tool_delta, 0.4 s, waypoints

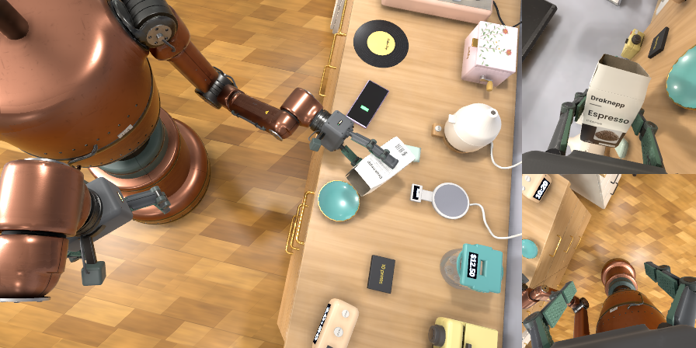R -232 656 84, 0 100 0, -85 0 -53, 138. L 313 911 274, 78 4 -63, -13 99 -9, 76. Camera 1022, 0 96 27, 100 0 0

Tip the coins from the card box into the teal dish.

R500500500500500500500 L498500499501499502498
